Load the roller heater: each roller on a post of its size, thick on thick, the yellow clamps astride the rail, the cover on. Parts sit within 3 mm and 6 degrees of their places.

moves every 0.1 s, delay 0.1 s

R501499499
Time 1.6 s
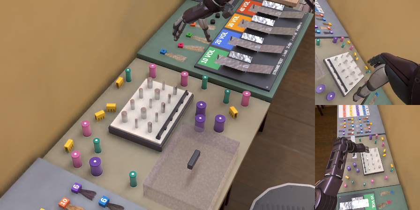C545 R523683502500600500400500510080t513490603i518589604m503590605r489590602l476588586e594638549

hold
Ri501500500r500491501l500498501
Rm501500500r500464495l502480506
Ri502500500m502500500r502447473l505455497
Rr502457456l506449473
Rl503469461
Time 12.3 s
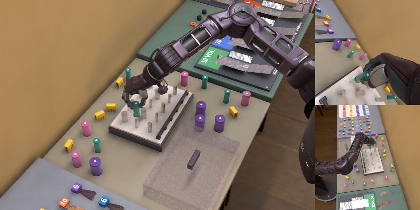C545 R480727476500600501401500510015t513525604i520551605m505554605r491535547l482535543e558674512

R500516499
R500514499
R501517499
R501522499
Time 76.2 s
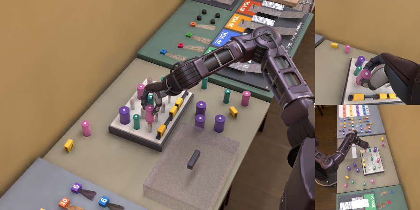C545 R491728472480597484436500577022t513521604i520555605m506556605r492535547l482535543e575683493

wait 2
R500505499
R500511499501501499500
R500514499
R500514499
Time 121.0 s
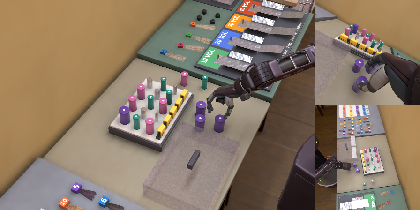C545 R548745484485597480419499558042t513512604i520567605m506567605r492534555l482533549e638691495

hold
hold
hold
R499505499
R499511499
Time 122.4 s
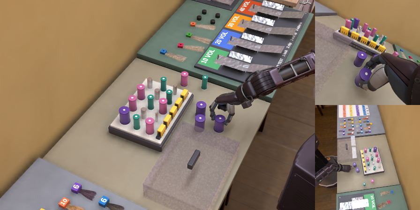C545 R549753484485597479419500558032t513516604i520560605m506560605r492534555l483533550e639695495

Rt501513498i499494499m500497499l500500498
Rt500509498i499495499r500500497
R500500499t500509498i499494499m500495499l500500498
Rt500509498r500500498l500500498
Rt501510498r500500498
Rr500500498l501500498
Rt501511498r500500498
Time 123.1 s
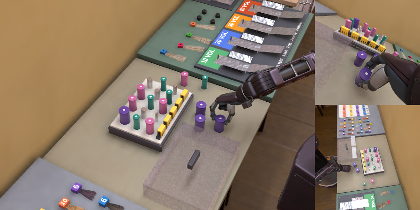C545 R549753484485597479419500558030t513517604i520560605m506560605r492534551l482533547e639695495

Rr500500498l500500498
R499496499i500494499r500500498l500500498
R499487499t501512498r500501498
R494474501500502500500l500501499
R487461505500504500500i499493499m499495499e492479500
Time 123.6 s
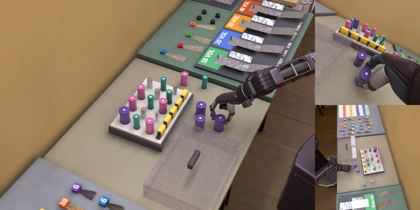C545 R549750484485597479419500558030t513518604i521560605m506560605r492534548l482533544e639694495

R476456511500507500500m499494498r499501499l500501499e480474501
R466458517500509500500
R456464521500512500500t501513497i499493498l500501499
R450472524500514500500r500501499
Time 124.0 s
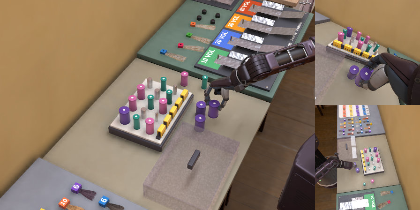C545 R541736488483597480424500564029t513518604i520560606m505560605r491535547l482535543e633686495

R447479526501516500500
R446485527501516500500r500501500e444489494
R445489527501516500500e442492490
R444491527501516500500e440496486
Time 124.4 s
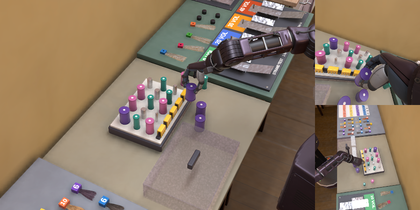C545 R522728498480597483437501578029t513518604i520560605m505560605r492536547l482535542e613681495

R448496525501515500500e442502484
R455501522501514501500e448506483
R466505517501511501500
R479508510
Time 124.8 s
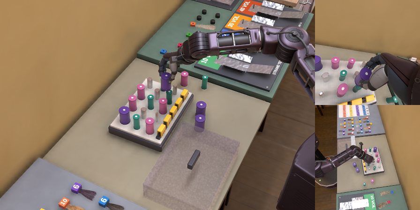C545 R502726508478597487453501588029t513518604i520560605m505560605r491536547l482535542e591681489

R490507505501503500500
hold
R500501499
hold
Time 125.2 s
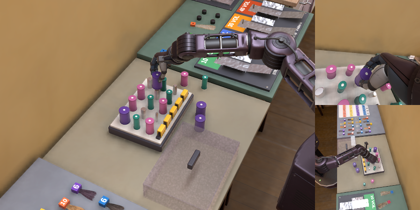C545 R496728511477597489459500591029t513518604i520560605m505560605r491536547l482535542e584683486

hold
R500505499501500499500
R499511499501500498500
R499514499
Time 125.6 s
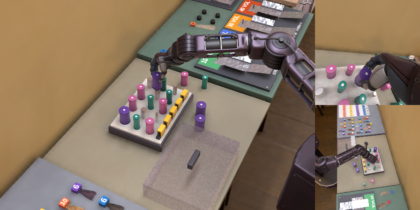C545 R497729511477597490459500591029t513518604i520560605m505560605r491536547l482535542e584683486

R499514499
R501518499
R501522499
R500523499
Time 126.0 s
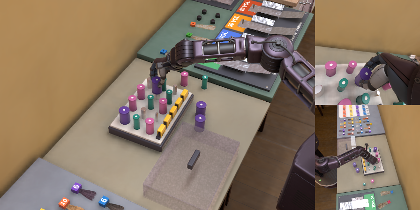C545 R496735511479597490459500591029t513518604i520560605m505560605r491536547l482535542e583686486

R500520498
R500512498
hold
hold
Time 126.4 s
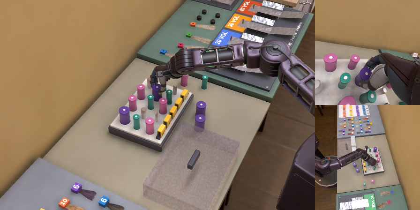C545 R496743511479597490459500591029t513518604i520559605m505560605r491536547l482535542e583691487

R500500499t500510498i499495499m501496499
R499501499t500503500i500498500m500499500
R499500499t500499500i500501500m500501500
R500498499t500497500i500503500m499503500
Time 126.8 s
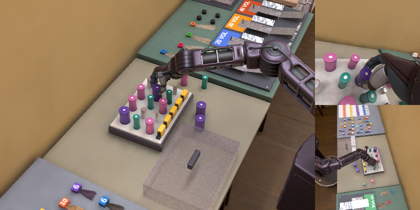C545 R496743511479597490459500591031t513517604i520560605m505560605r491536547l482535542e583691487

R500492499t500496500i500504500m500504500e500493499
R502485500e502490500
R506477505i500503500m500502500r500500501l500499501e506486501
R512475512t500502500i499500500m500499500r500498505l501498505
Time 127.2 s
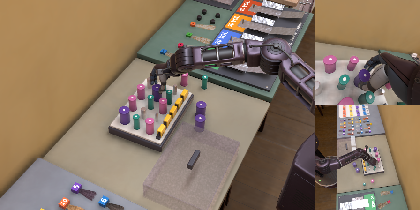C545 R497739512479597490459500591038t513513605i521564605m505564605r491536547l482535543e583689486

R520481522r500499504l500499503
R527491531500500501500i500499500l501498503
R532504536r500498503l501499503
R534513539r500498503
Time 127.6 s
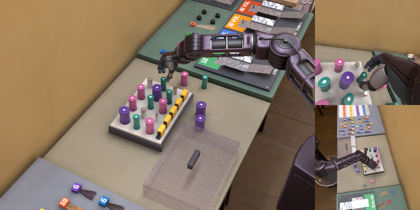C545 R505734521478597490459500591036t513515605i520564605m505563605r492535551l482533547e589686489

R533519538500500501500
R532521536r500500501l500500501e521512509
R528520531r500501501l500500501e516512507
R522517524e512510504
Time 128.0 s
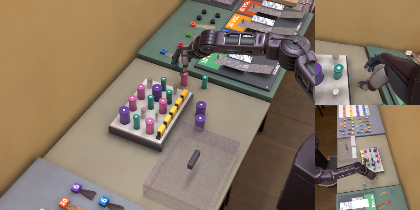C545 R517741536477597490459500591035t513515605i520564605m505563605r492533554l482532549e599691494

R513514515r500501501
R507510508500500500500
R503505502
hold
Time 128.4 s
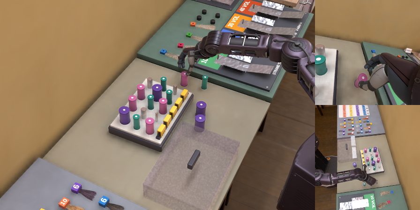C545 R522746542477597489459500591035t513515605i520564605m505563605r492534555l482533550e602694495

hold
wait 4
R499498498
hold
hold
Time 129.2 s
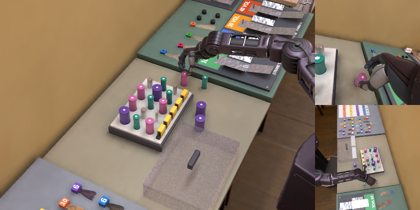C545 R522746542477597489459500591035t513515605i520564605m505563605r492534555l482533550e602695495

hold
R500505499
R500510499
R500515499
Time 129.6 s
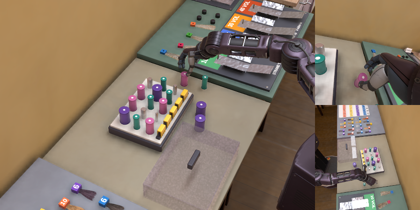C545 R522748542477597489459500591035t513515605i520564605m505563605r492534555l482533550e602696495

R500515499500500501500t500505500i500495500m500496500
R500511499
R500507498t500505500i500495500m501495500
Rt500504500i500495500m501496500
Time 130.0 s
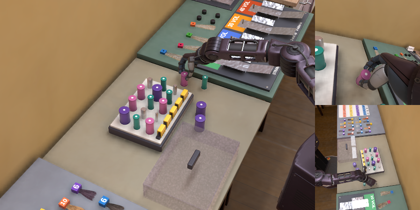C545 R522753542476596489459500591027t513520605i520559605m505559605r492534555l482533550e602698495

R500500498t500504500i500495500m500496500
Rt500499500i500495500m500501500
Rt500504499i499498499m500499499
Rt501510498i499497499m500496499r500500499l500501499
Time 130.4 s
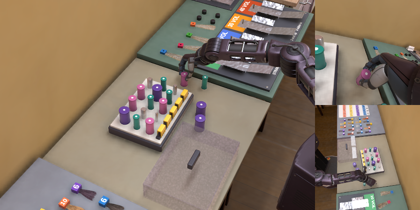C545 R522753542476596489459500591025t513519605i521555606m505558605r492534555l482533550e602698495

R500496499t501514496i499496498m500494498r500500497l500500498
R499489498t501510498i499496499m500496499
R498479494t501510498i499495499m500495499l501500498
R496469487r500500498l501501498
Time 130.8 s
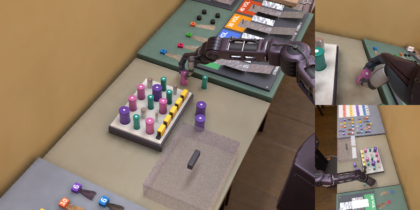C545 R522751541476596489459500591022t513522604i520556605m506557605r492534553l482533548e602698495

R493463479r500500498
R489461470m499494498r500500498l500500498e501475498
R486463464t500511497i500494498r500500498l500500498e499473496
R484467460r500500498
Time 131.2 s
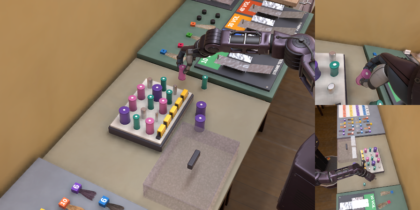C545 R519737533476596490459500591022t513522605i520556605m505557605r492534550l482533546e603691495

R485473462t501512497r500500498l500500498
R488480467r500501498l500501499
R491488475t501513497m500494498l500501499
R494495483i499494499
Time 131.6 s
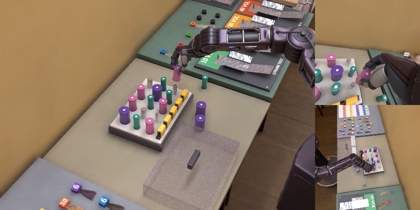C545 R513728520476597490459500591022t513522604i521555605m505557605r492534548l482534544e602683493

R497501490r499501499l500501499
hold
Rt501513496m500493497
R500499499r500501500
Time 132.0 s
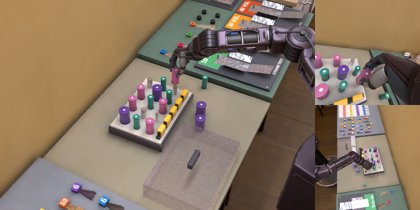C545 R512728517476597489459500591022t513522604i520556605m505557605r491535547l482535543e601682492

hold
R500500499
R499505498501500499500
R499510498502500498500
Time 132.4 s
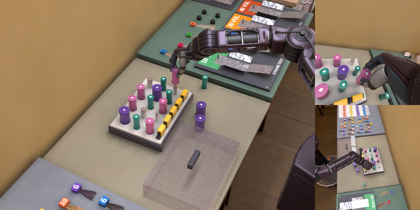C545 R512728517476597489459500591021t513522604i520555605m505557605r491536547l482535543e601682492

R499513498
R499514499501500499500
R500518499
R500522499
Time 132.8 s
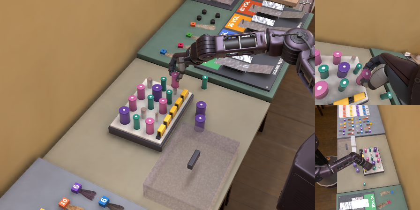C545 R512733517478597491459499591021t513522604i520555605m505557605r491536547l482535543e599684493

R500523499
R500520498e498508501
R500512498e499503500
hold
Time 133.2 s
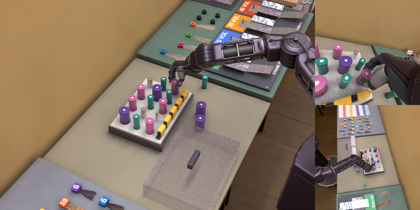C545 R512742517478597491459499591021t513522604i520555605m505557605r491536547l482535543e599688493

hold
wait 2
R500500499t501507499i499497499m500497499
Rt500499500i500499500m500499500
Rt500498500i500502500m500502500
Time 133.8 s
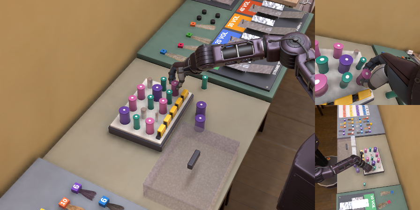C545 R512742517478597491459499591022t513522604i520556605m505557605r491536547l482535543e598688493

R500497498t500500499i500501500m500501500
R500490498t500499500i500503500m500503500
R501483498t500496500i500506500m500504500
R504477496501499501500t500492500i500510500m500509500r500500503l500499501
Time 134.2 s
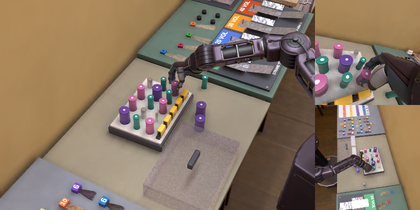C545 R512741517478597491459499591027t512519604i520558606m505559605r491536547l482535543e599687493

R510477492502497501500t500493500m500507500r500499504l500498505
R521487484504494502500m500504500r500498506l500499503
R531501477505491503500l500500504e539496507
R539515471506490504500r500500502l501499503
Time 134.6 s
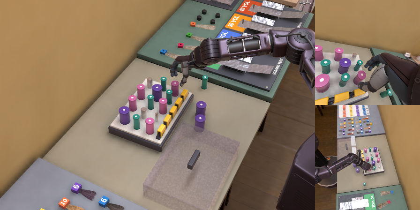C545 R516734514477597493456496590042t512512604i520567606m505567605r492535551l482533546e604684494

R541521470506489505500r500500502l501499503
R536524472505490505500
R528522478503492504500l500500501
R518518485502495502500
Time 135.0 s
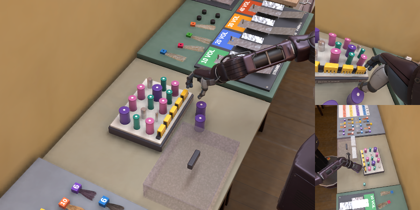C545 R531742503471596497444485581043t512511604i520567606m505567605r492534555l482533549e624690497

R509513492501497501500r500500501
R503507496
hold
R500500499
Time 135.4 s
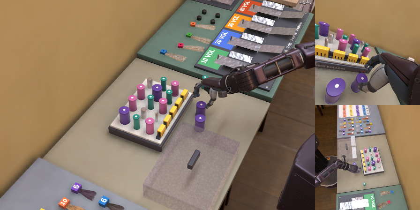C545 R535746500469595497441483579043t512511604i520567606m505567605r492534556l482533550e627692497

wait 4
R500500500
hold
hold
hold
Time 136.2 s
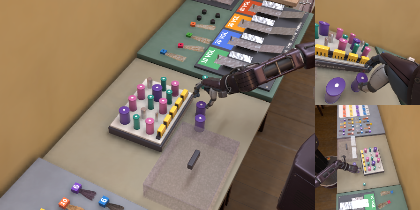C545 R535747501469595497441483579043t512511604i520567606m505567605r492534556l482533550e627693497

R499505498
R499510498
R500515498
R500516499t500505500i500495500m500495500
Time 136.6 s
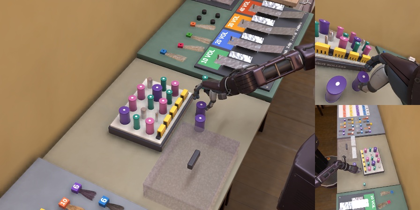C545 R535749501469595497441483579043t512511604i520567606m505567605r492534556l482533550e626694497

R500512499
R500506499t500505500i499495500m500495500
R500501499t500504500i499494500m500495500
R500500499t500504500i500494500m500495500
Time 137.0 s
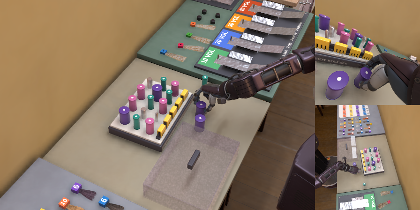C545 R535753501469595497441483579033t512516604i520562606m505562605r492534556l482533550e626696497

Rt500501500i500499500m500499500
Rt501506499i500498499m500498499r500500499
Rt501512498i499496499m500496499r500500497l501500498
R499496499t501514497i499494498m500494498e500493500
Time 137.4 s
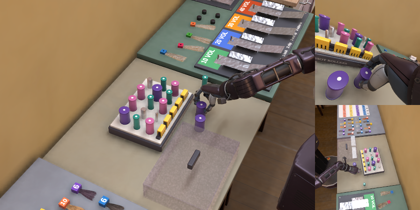C545 R535753501469595497441483579031t513516604i520561605m505560605r492534555l482533550e626697497

R499487499
R497474501t501513498i499492499m499493498r500500498l500500498
R494462503t501513497i499492499r500500498
R486454507r500500498l500500498
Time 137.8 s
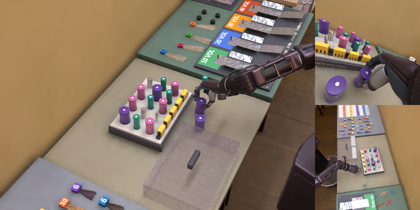C545 R534747501469595497441483579030t513517604i520560605m505560605r492534552l482533547e626693497

R476451512
R466456518r500500498l501501498e473476496
R458465523e464480495
R453476526e456488494
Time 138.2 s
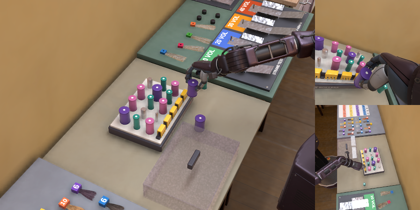C545 R522729508470595497441484579030t513517604i520560605m505560605r492534550l483534545e617683495

R450485527t500514497r500501498l500501499e451494492
R448491529
R447496529
R451501527r500501499l499501499
